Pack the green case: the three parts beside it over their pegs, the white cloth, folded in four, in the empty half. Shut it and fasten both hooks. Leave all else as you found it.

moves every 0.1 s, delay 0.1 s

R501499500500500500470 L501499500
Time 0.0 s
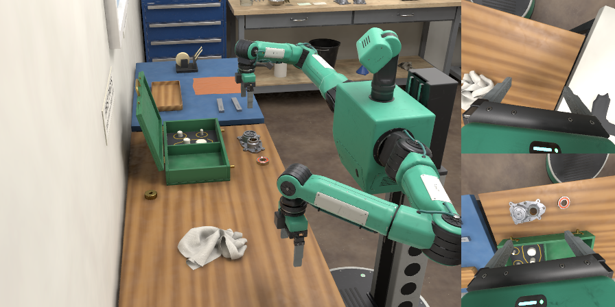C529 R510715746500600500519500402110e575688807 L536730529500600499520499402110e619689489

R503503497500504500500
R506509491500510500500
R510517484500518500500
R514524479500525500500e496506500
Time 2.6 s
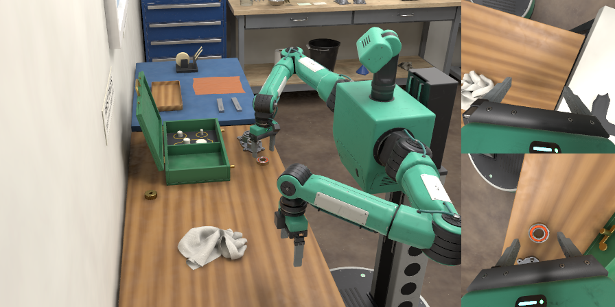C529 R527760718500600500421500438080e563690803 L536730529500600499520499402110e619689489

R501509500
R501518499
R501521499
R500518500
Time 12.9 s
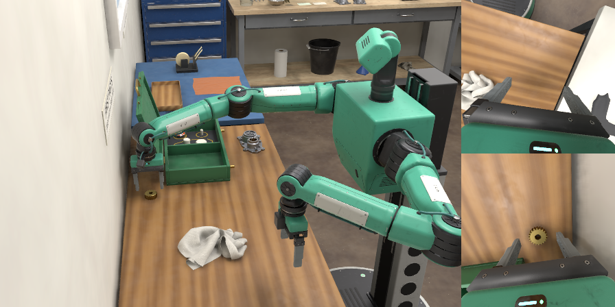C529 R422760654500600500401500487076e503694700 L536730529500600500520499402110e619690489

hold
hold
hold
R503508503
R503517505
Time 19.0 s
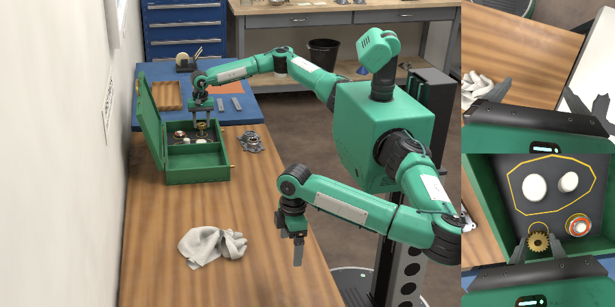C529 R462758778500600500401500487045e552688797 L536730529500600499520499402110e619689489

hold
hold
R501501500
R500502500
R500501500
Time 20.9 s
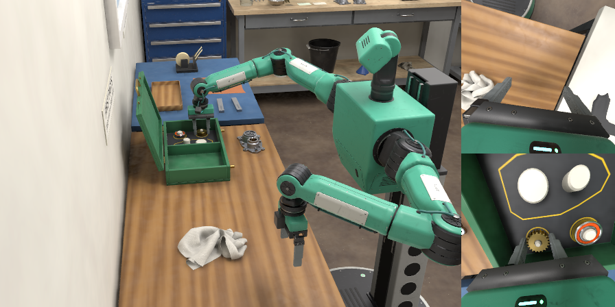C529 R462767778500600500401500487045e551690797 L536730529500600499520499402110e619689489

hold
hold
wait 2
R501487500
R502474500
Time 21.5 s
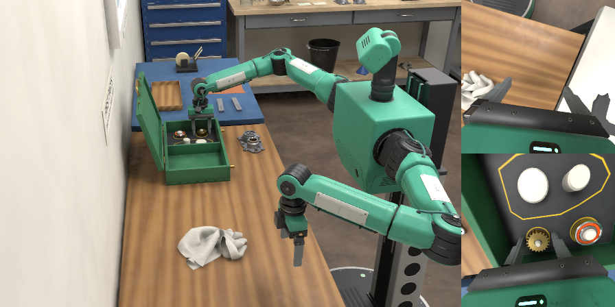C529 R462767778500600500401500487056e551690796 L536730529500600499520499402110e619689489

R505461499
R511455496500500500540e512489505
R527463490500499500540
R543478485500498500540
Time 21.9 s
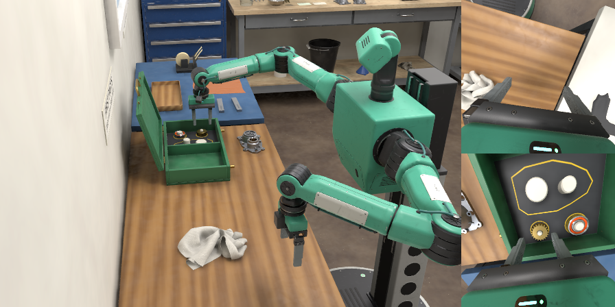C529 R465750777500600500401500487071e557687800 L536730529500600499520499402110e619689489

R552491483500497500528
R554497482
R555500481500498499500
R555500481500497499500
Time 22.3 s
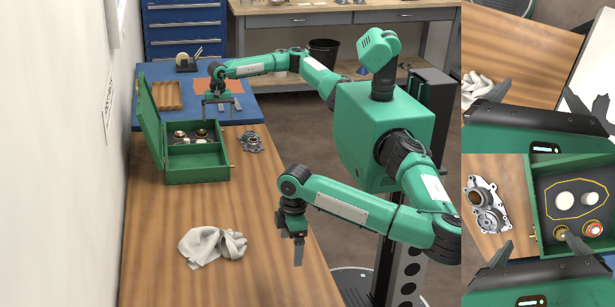C529 R486747770499600500401499483110e575694807 L536730529500600499520499402110e619689489

R555500481
R553501481499498499500
R546508483499498499500e529518503
R537516487500498499500e524516502
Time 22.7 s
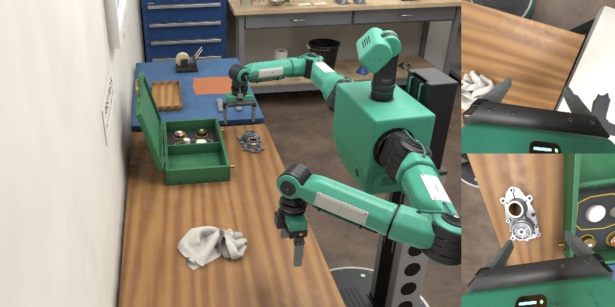C529 R508747762499600500402499480110e590703810 L536730529500600499520499402110e619689489

R521521493e515510501
R508521497
R501513499
R501505500
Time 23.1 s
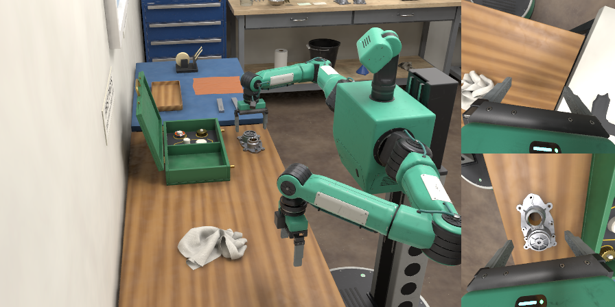C529 R516756760500600500402500479110e594705810 L536730529500600499520499402110e619689489

hold
hold
R502507500
R502516501500501500500
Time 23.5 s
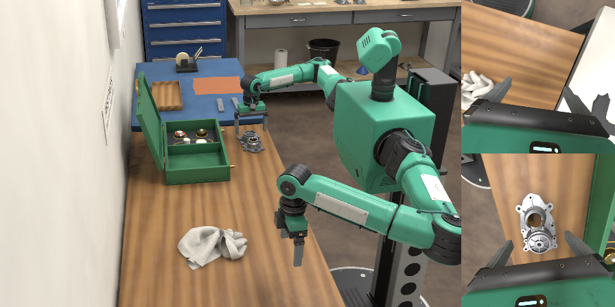C529 R516756760500600500402500479110e594705810 L536730529500600499520499402110e619689489

R501522501
R501523500
R501521500
R501517500
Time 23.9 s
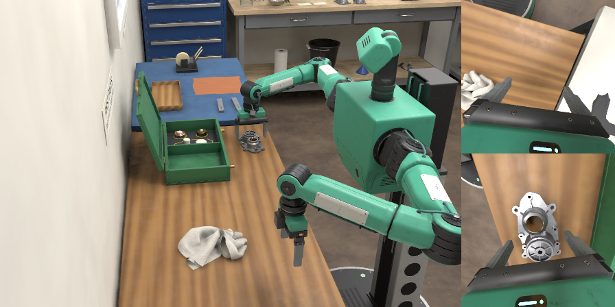C529 R516766760500600501402501479110e594704811 L536730529500600499520499402110e619689489

R501509500499500501500
R501503500
hold
R501499500500500500460
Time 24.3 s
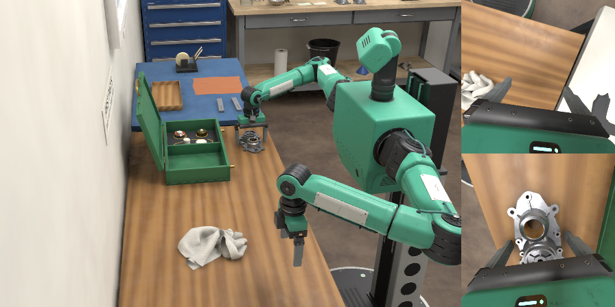C529 R516770760500600500402500479110e594704811 L536730529500600499520499402110e619689489

R501499500500500500460
R501499500500500500460
R501499500500500500490
R501499500500500500490
R501499500500500500490
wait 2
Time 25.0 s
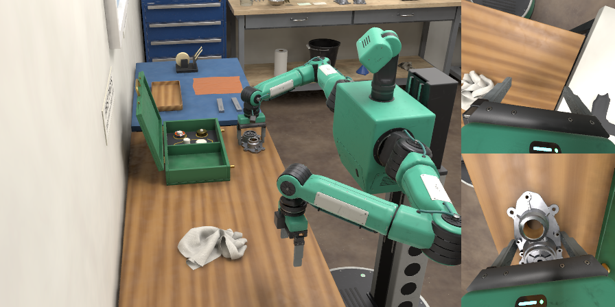C529 R516770760500600500402500479092e594704811 L536730529500600499520499402110e619689489

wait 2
R501488500
R501476500e501503500
R500462500500501500500e498504499
R497453500501503500500e492501499
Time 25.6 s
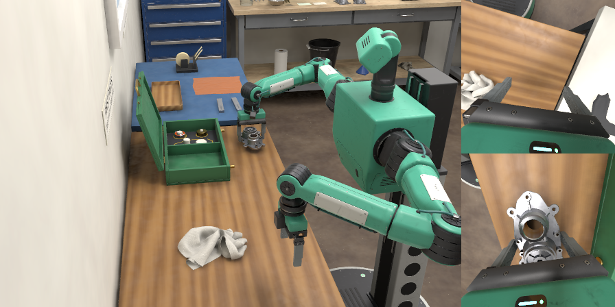C529 R516764760500600499402500480092e595705811 L536730529500600499520499402110e619690489

R486455498501512500500
R474465497500522500500
R465480496500528500500
R461491496500530500500
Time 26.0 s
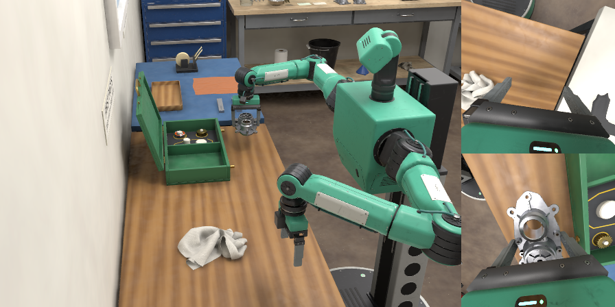C529 R508747760500600500400500503092e588702810 L536730529500600499520499402110e619690489

R461497496500531500500
R462498496500532501500
R462498496501532501500
R462498496501532501500
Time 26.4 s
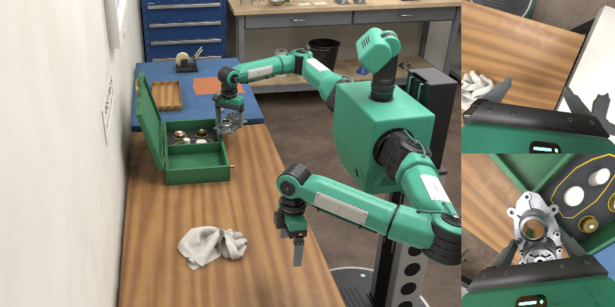C529 R489747757501600500415501553092e569692805 L536730529500600499520499402110e619690489

R461498496500532501500e466480485
R461498496500532501500e465482483
R461496496500532501500e466486482
R462498496500532500500e466488480
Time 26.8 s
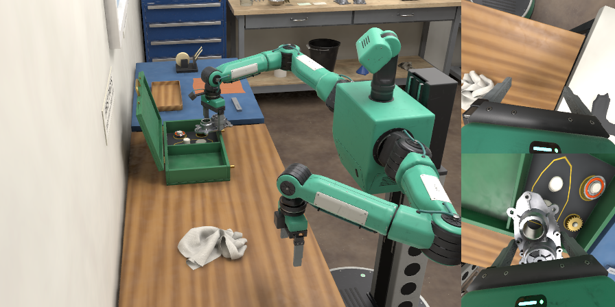C529 R474747756501600500444501583092e558686800 L536730529500600499520499402110e619689489

R463499497501530501500e467490479
R466502497501527501500e471492480
R477511497500520501500
R488521499500511501500
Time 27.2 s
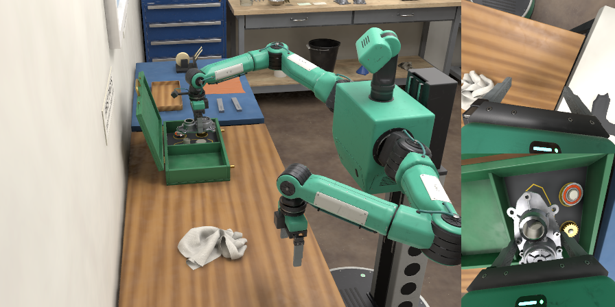C529 R458749754500600500486500599092e543682790 L536730529500600499520499402110e619689489

R497524500500504501500
R500519500
R502510500500500500500
hold
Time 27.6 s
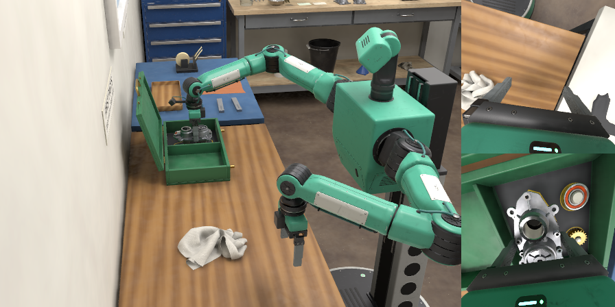C529 R456758754500600500490500599092e542684790 L536730529500600499520499402110e619689489

hold
hold
R501504499500499500500
R500510499
R500513499500499500500
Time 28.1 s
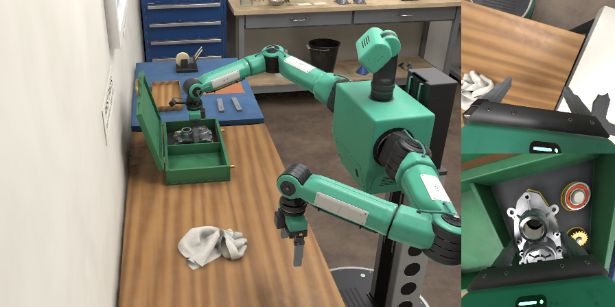C529 R457759754500600500489500599092e541685789 L536730529500600499520499402110e619689489

R501513499
R502512499
R502510499
R502506499
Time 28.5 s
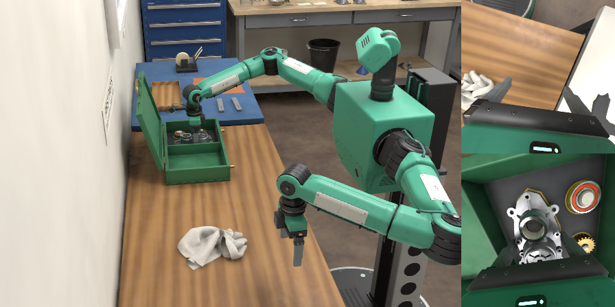C529 R456766753500600500489500599092e540687789 L536730529500600499520499402110e619689489

hold
hold
R502500499500500500510
R502500499500499500508
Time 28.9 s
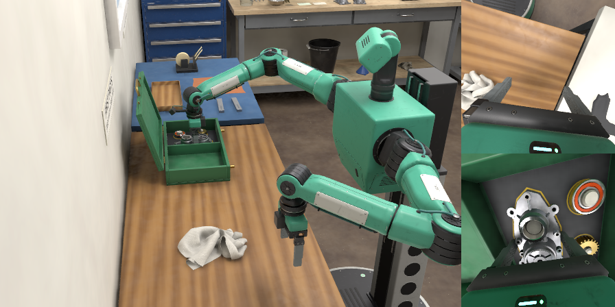C529 R456767753500600500489500599093e540687789 L536730529500600499520499402110e619689489

hold
hold
hold
hold
hold
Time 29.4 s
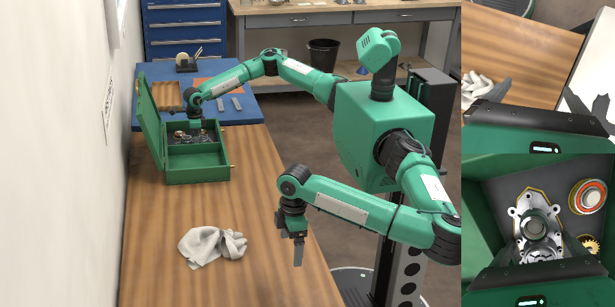C529 R456767753500600500488500599100e540687788 L536730529500600499520499402110e619689489

R501487501 L500500502501494501460
R501474500e502490500 L499501505503486502460
R502460498e503485500 L498502508505479504460
R504452492499499501460 L497502509506473505460
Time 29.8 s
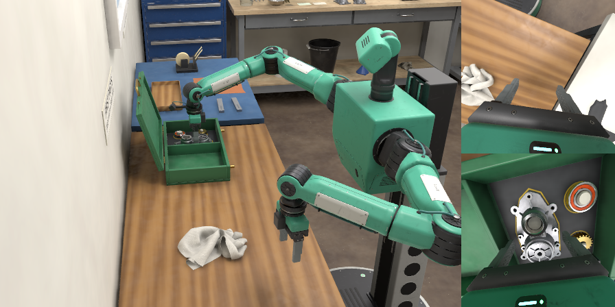C529 R457758753500600500488500599100e541684789 L535731531497600503538504408061e620690489

R508456478498495502460 L496502510507470505465
R514467464497490504460 L495503510507469505500
R518479454496488505460 L495503510507469506500
R519486449495487505500 L495502510508469506500
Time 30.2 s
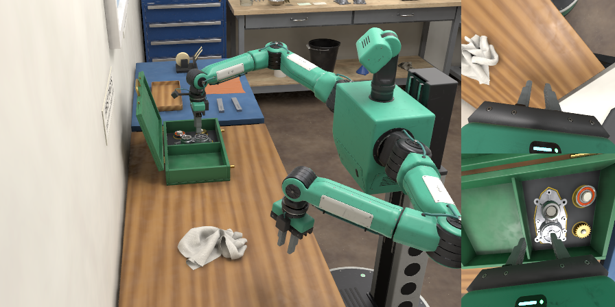C529 R461744742495600496478503598042e543681790 L533732535488599508570515430026e622691489

R520490447495486505500e497495497 L495502510508469505500
R520492446495486506500e496494496 L495502509507469505500
R520491446494486506500e494494494 L495503509507468506500
R521491447494486506500 L496503509508468506500
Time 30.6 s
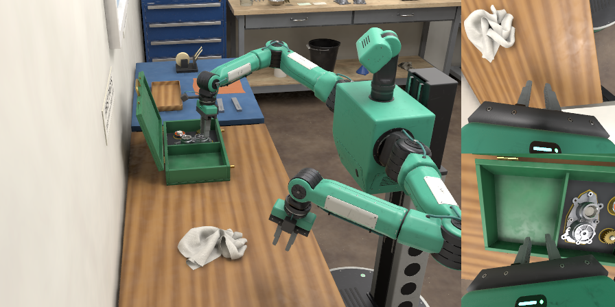C529 R470739716488598486456507590030e543679789 L530734539473596510593528477026e626693488

R521490447494486506500 L496502509508469505500
R520491446494486505500 L495502509507469505500
R520491446495487505500e484492485 L495502509507469505500e495497500
R520491446495487506500e483490483 L495502508507468505500
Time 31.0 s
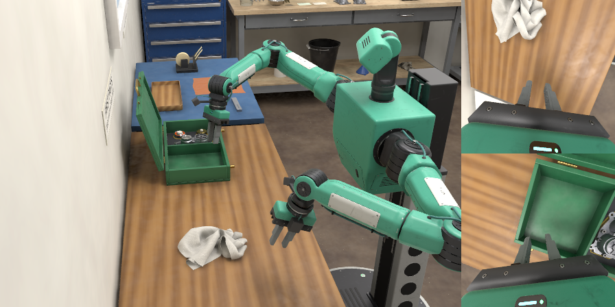C529 R478736696484596477440509580030e540678787 L528735542463593505592535519026e626693488

R521490447494486506500e483492482 L496502508507468506500
R521490447494486506500e482493481 L497503508507469506500
R520490447494486506500e480493477 L496502508507469505500
R520490447495486506500e479492474 L496502508507469505500
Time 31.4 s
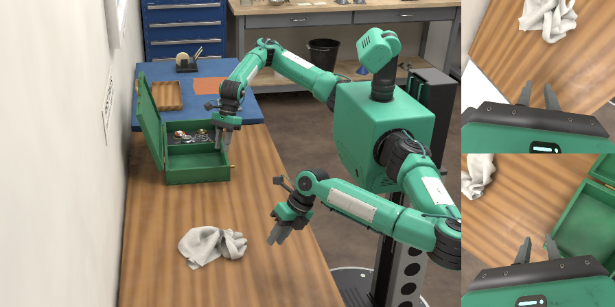C529 R488732670481592465423508563030e530672776 L525737546455589494565538565026e621692489

R521491447495486505500e478493471 L497503508508468505500
R522491447494486505500e479493470 L497503507508468505500
R521490447494486506500 L497502507507468505500
R521490448494487506500 L498502508507469505500
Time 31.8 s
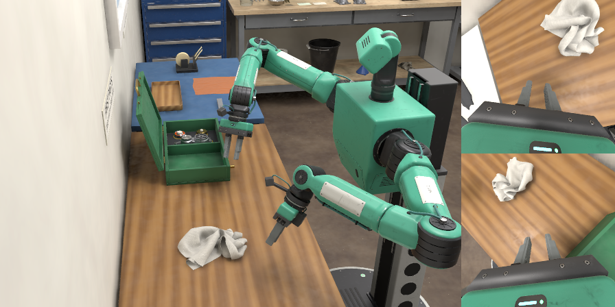C529 R496728650482588456412506547030e524670767 L524738548453587483530534589026e614692489

R520490449495487506500 L498503508507469505500
R519491453495487505500e483495465 L498503508507468505500
R516493463496490504500 L498503508507468505500
R511495476497494503500 L498502508506468505500
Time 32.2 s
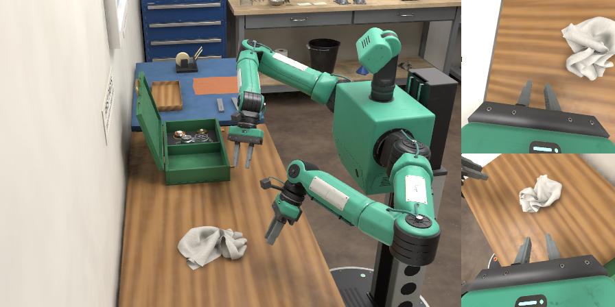C529 R505725627485583447404501528030e515666749 L522740552458585470478523595026e599692492

R506497489498497502500 L499502508506469505500e469500512
R502498497 L499503508506472505500e475499509
L500502507505478504500
L500501505503485502500
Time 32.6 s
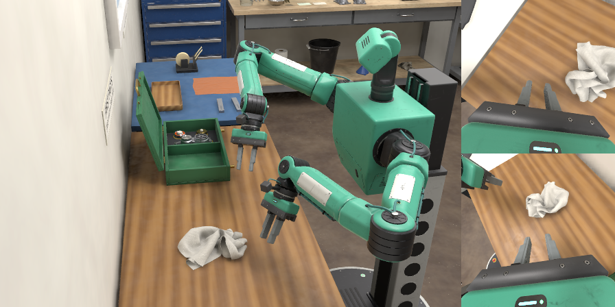C529 R506724623485582445403500526030e514666746 L521741555466586462441512580026e588692496

L501501502502492501500
L501499501
L501499501500500500500
hold
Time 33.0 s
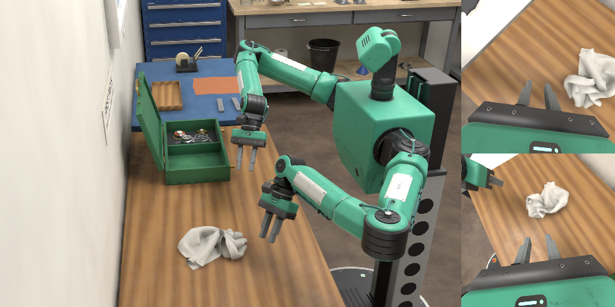C529 R506724623485582445403500526030e514666746 L521741555468586461435510576026e587692497

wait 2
R500499502 L502498501
hold
R501500502
L501499501
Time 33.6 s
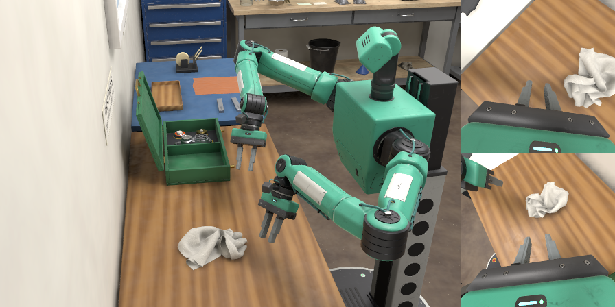C529 R506724624485582445403500526030e514666747 L521741555468586461435510576026e587692497

hold
hold
B500497501
B502488502
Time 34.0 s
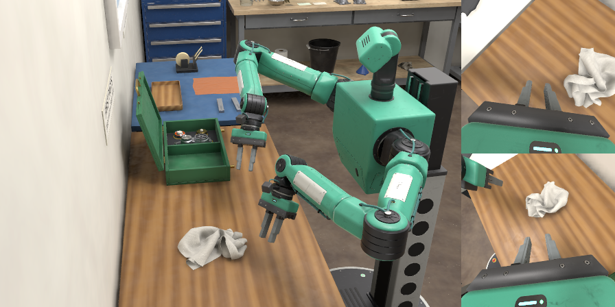C529 R506724624485582445403500526030e514666747 L521741555468586461435510576026e587692497

B504475504
B506462507
B507451509
B509443510
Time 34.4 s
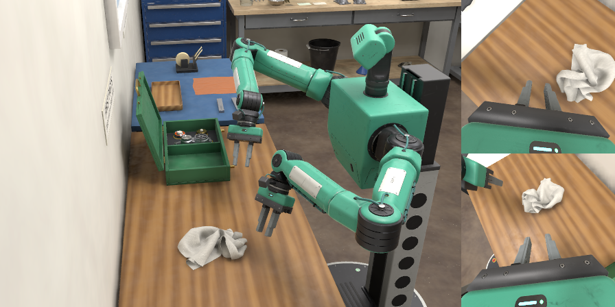C529 R501724636486582445403500524030e507666759 L518741568468586460434510574026e584692511

B509439510
L501499500 B510439511
B509441510
B508445509
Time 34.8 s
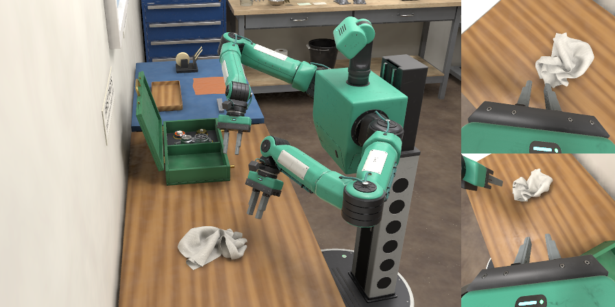C529 R494724654488582444402500521030e497666775 L512741586470586459432511573026e581692528

B507453508
B506464507
B503477504
hold
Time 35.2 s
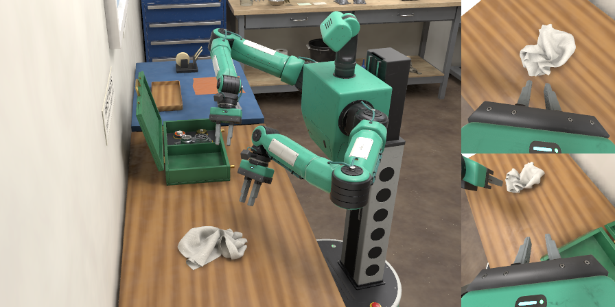C529 R486724670489582444402500519030e486666792 L507741603471586458430511571026e576692548

hold
hold
hold
hold
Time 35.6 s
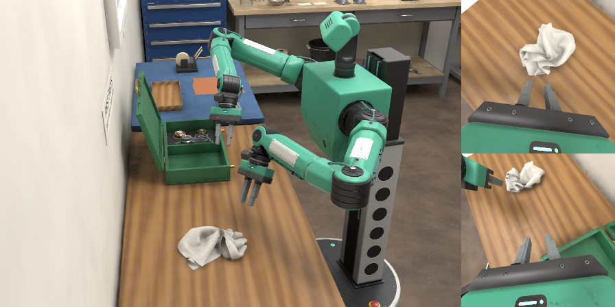C529 R487724669489582444402500519030e486666792 L508741602470586458430510571026e577692548

hold
hold
hold
L499508497497500503500
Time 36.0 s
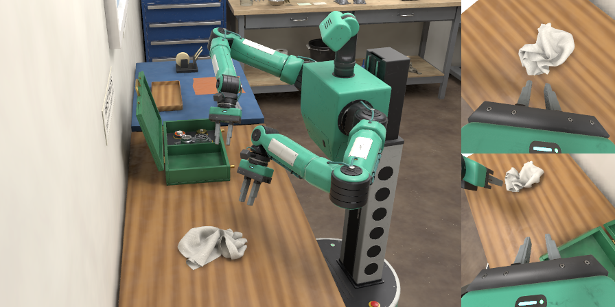C529 R487724669489582444402500519030e486666792 L507741602470586458430510571026e576692548

L497519494494500507500
L496529490492501510500
L496534488491501512500
L497529490492500510500
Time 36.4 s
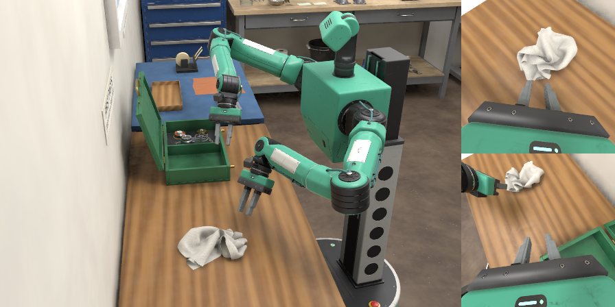C529 R487724669489582444402500519030e486666792 L506751598461578451430510570026e577696548

L498520493494500507500
L499510497496500504500
hold
hold
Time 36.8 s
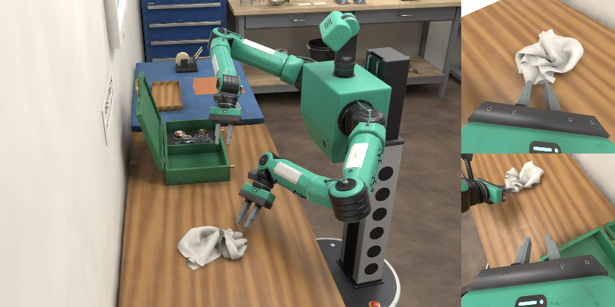C529 R487724669489582444402500519030e486666792 L504758596455570445429509570026e577702548

hold
L497505497e500499499
L494511493e501501499
L492513490e502503499
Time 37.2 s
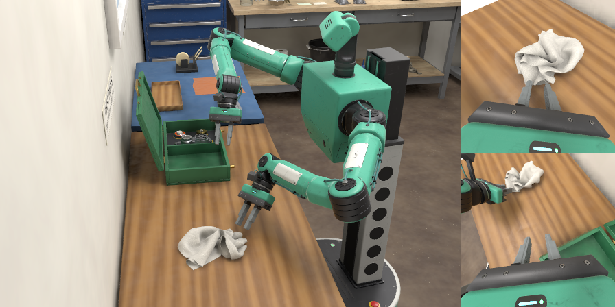C529 R487724669489582444402500519030e486666792 L504760595455570445429509570026e577702548

L492512490e501503500
L493510491
L494508493
L496504496
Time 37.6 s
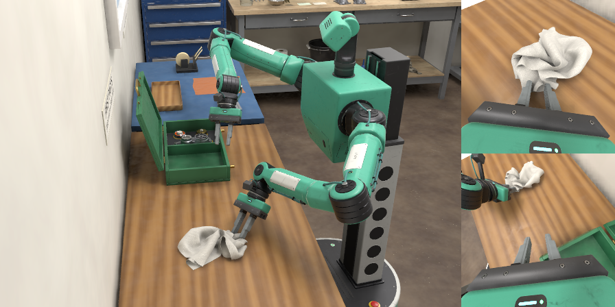C529 R487724669489582444402500519030e486666792 L500766590455570445429509570026e578704548

hold
L501499500
L501499501500500500493
L501499501
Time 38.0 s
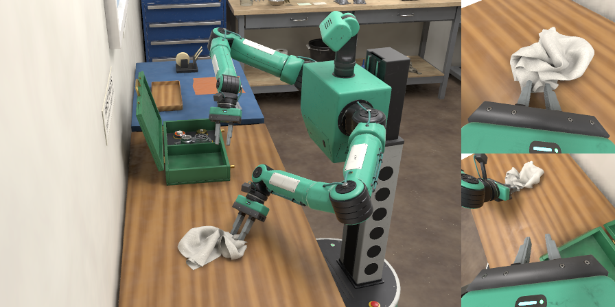C529 R487724669489582444402500519030e486666792 L499766589455570445429509570019e578704548

L501499501500500501493
hold
L501499501500500500495
hold
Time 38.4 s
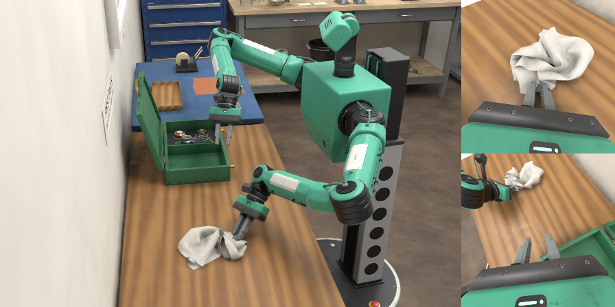C529 R487724669489582444402500519030e486666792 L499766589455570445429508570005e579704548

L500499500500500500497
hold
L501499501
hold
hold
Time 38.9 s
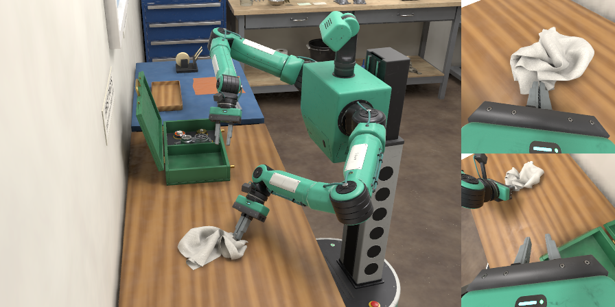C529 R487724669489582444402500519030e486666792 L499766589455570445429508570002e579704548

hold
L501488501
L501477501
L500467500500501500500
L499462500500502499500e504483498
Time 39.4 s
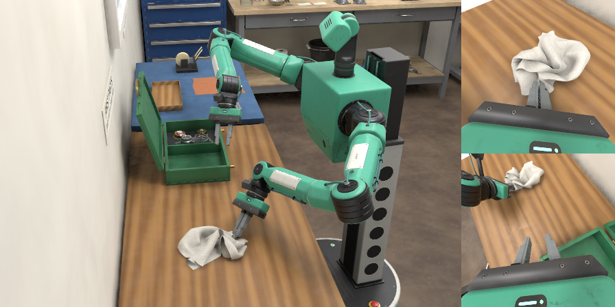C529 R487724669489582444402500519030e486666792 L499760590455570445429508570002e580701547

L497459501500506496500e504479497
R501499499 L494457502501510493500e507478498
R502497491498500501500 L491454503502516489500
R504494480495500501500 L489451503503521486500
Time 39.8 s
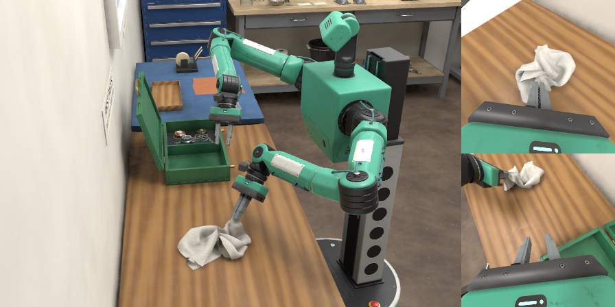C529 R487724668489582444402500519030e486666791 L497743590454575452438513578002e584692546

R505491467492499501500 L488450503504524485500
R506488458489499502500 L488449503504525484500
R507487452488499503500e492503466 L488449503503525484500
R507485450487499503500e493504464 L488449503503525484500e487477507
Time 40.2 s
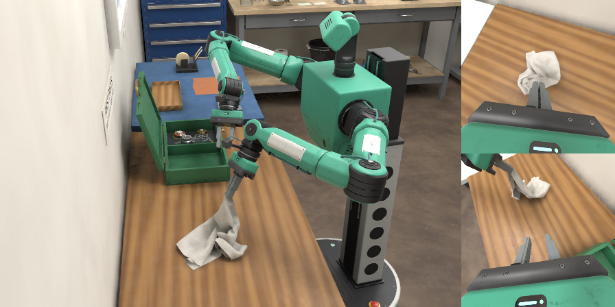C529 R489721656488575435402500518030e483667783 L493724591459586469468518593002e585685546

R508485450487499502500e493508463 L489449503503525484500e482476510
R508485451487500502500e493512463 L490449503503525484500
R507486453487500502500e494515464 L490449503503525484500
R506487457488499502500e495517467 L490449503503524485500
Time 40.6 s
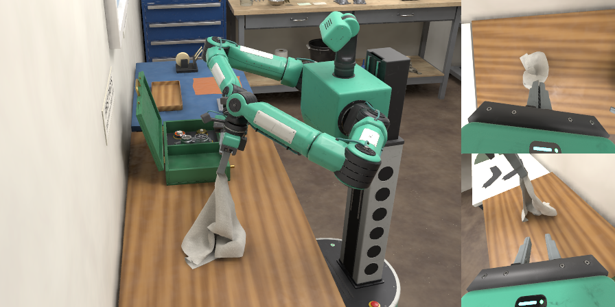C529 R492715634487562423401500517030e481669767 L488703591473595487508516598002e579675550

R505489467491499502500e497516474 L491451503503523485500e470472522
R504492478493500502500e498513482 L492455502502522486500e475464525
R503495490 L494464502501517489500e483466523
L497474502501512493500e489474518
